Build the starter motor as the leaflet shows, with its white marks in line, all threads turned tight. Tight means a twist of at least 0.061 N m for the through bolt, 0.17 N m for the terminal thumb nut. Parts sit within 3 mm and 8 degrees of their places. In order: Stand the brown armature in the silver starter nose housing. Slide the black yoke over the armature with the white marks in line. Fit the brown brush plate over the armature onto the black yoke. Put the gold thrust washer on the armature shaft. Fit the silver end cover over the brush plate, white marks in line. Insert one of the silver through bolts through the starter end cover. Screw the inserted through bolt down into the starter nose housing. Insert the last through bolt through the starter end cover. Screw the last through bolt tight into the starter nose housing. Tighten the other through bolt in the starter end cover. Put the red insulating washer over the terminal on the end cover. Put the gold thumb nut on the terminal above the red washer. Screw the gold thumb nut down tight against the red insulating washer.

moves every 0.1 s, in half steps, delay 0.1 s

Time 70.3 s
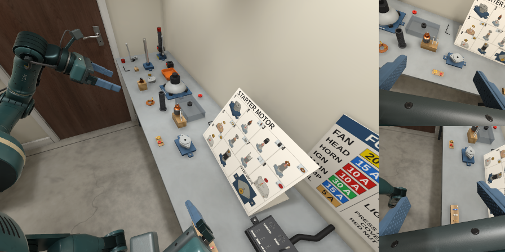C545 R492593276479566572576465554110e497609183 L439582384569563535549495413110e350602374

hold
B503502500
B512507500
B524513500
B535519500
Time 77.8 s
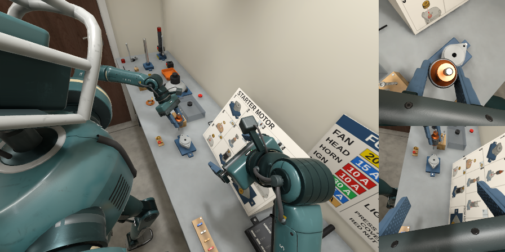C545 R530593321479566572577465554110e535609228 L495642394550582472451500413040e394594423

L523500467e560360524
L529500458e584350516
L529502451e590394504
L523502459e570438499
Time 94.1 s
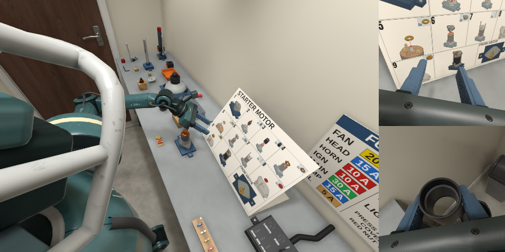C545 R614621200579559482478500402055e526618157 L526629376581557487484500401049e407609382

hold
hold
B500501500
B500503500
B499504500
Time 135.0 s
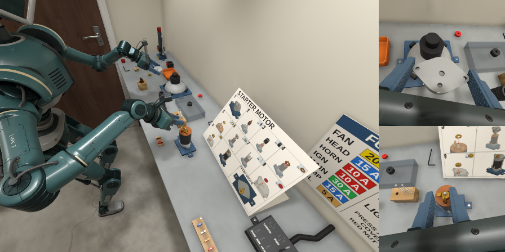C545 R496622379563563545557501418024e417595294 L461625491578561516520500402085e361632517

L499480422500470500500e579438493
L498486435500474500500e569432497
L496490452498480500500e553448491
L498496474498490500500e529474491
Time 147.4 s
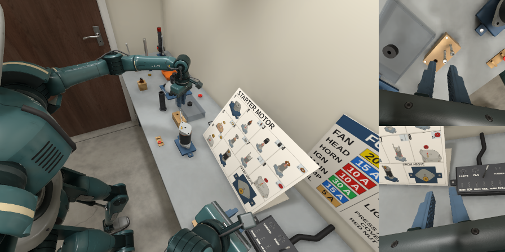C545 R539622288563563545557501418024e459595204 L495636423497600500440498420021e423589432

L497520495498498499500
L494538491
L494540493498500500500
L499530496
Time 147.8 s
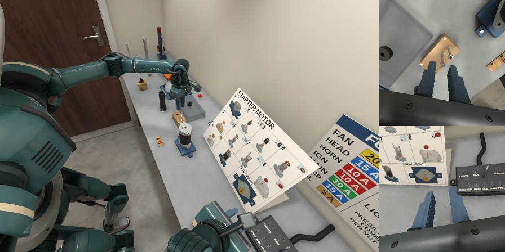C545 R539622288563563545558501418024e459595204 L494641422497600499441498419021e422591433

L500518498
hold
hold
L500500500
L500500500500500500480
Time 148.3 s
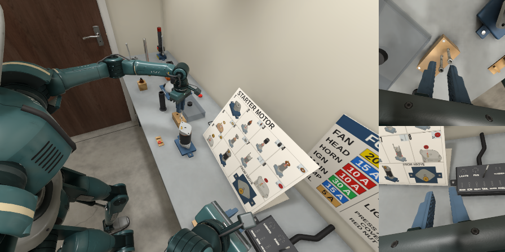C545 R539622288563563545558501418024e459595204 L494645421497600499441497419021e422593433

hold
hold
hold
L500496500
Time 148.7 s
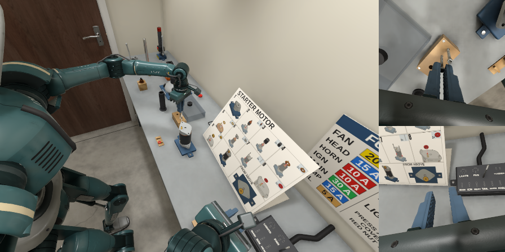C545 R539622288563563545558501418024e459595204 L494645421497600499441497419007e422593433

L502474500
L502452501
L502440501
L502436500500498500500
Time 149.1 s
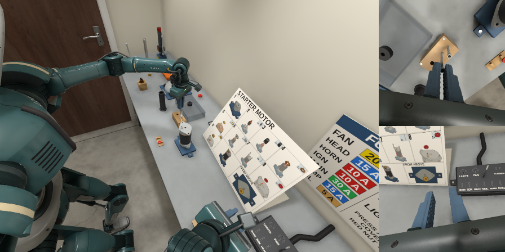C545 R539622288563563545557501418024e459595204 L494638421497600499441497419007e422591433

L494436491500494500500
L484434479500490500500
L480426470500484500500
L480418462500478500500e495448503
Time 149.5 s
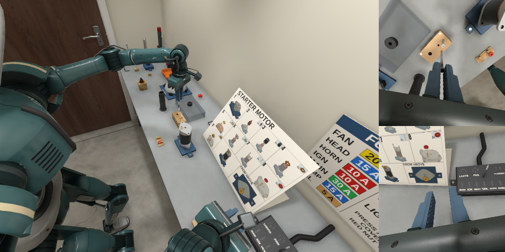C545 R539622288563563545558501418024e459595204 L492623418498600499445498416007e422585433

Re500500500 L487422448500470500500e499434496
L494430435500462500500e510432483
L507446422500454500500e518446473
L520460415500446498500e534462463
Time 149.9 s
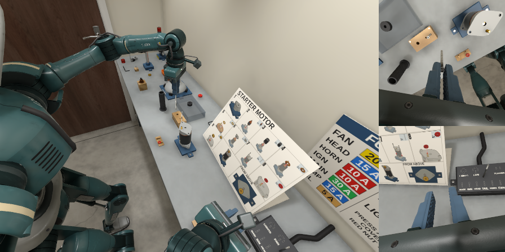C545 R539622288563563545557501418024e459596204 L490607406498600499468498405007e422573432

L531484412501442498500e546480451
L540504412501442498500e546492447
L543518415501444498500
L542524421501446498500
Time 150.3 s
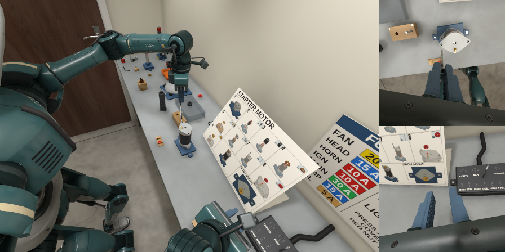C545 R539622288563563545557501418024e459595204 L497604387499600500510500401007e431567422

L540526436501456498500
L531522453500466500500
L516514473500482500500
L504504491500494498500
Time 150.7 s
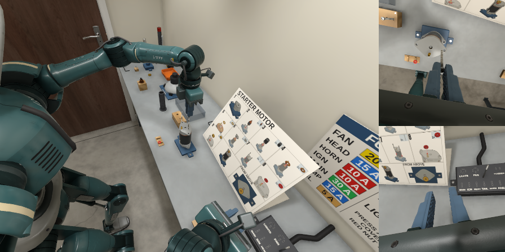C545 R539622288563563545557501418024e459595204 L504610374499600500539501408007e439568410

L500500500
hold
hold
L498506499
L495510497498500500500
